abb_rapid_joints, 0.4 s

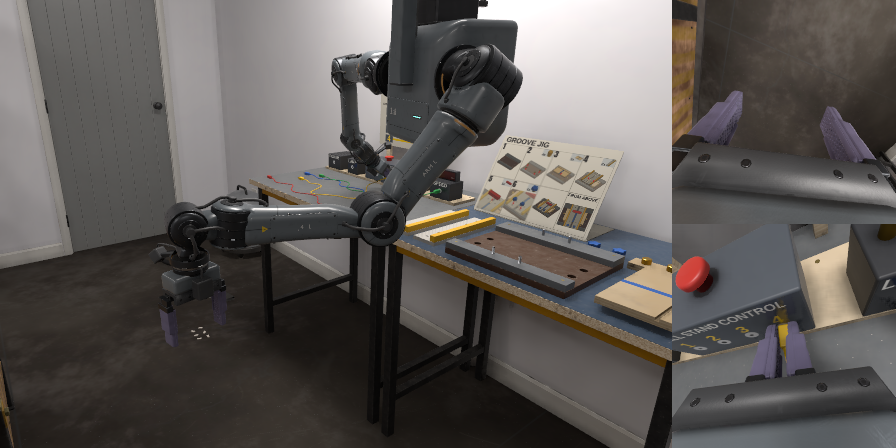R joints -13 96 -90 81 -34 -10 78, -218 -786 58, -70 -38 -60, -32 92 -21, 12. L joints 34 -1 -3 64 11 -98 113, 618 231 42, 0 -1 -100, -86 -51 0, 94. Torso joints 470. Base. Camera 609 1082 527, -29 -90 -32, -95 30 0
T_ROB_R: MoveAbsJ [-12.7,95.6,-89.6,80.7,-34.5,-10.4,78.0], vmax, fine, tool0;
T_ROB_R: g_MoveTo 12.0;
T_ROB_L: MoveAbsJ [34.3,-0.9,-3.3,63.9,10.8,-98.2,112.9], vmax, fine, tool0;
T_ROB_L: g_MoveTo 94.0;
Set_torso [470.0];
Set_base [0.0,0.0,0.0];

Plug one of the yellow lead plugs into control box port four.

T_ROB_R: MoveAbsJ [-12.6,95.7,-89.4,80.9,-34.8,-10.6,78.0], vmax, fine, tool0;
T_ROB_R: g_MoveTo 28.0;
T_ROB_L: MoveAbsJ [34.3,-0.9,-3.3,63.8,10.8,-98.1,112.9], vmax, fine, tool0;
Set_base [0.1,0.0,0.0];
